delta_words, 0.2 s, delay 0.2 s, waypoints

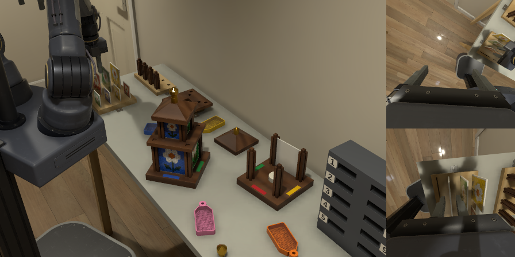R -405 779 1582, 0 100 0, 85 0 53, 26. L -636 551 1711, 0 100 0, 82 0 -57, 110. Base. Camera 885, -2 56 83, 100 4 0

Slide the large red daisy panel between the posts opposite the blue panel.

R left 1 down 10 L right 0 tipaway 0 B500499500
